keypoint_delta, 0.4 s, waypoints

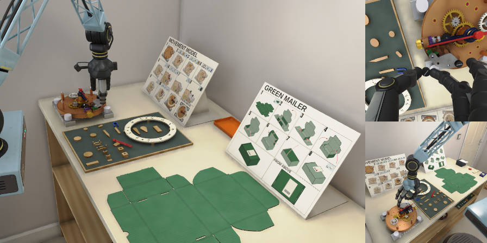R -302 696 1482, -2 100 5, -25 -6 97, 14, tips 0 -20 176, 30 95 176, 0 17 178, -30 95 176. Base. Camera 804, 2 47 88, 100 -5 0

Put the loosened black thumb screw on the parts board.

R543499397493500514517501489t500512496i500500500m500482493r500501500 B500500500
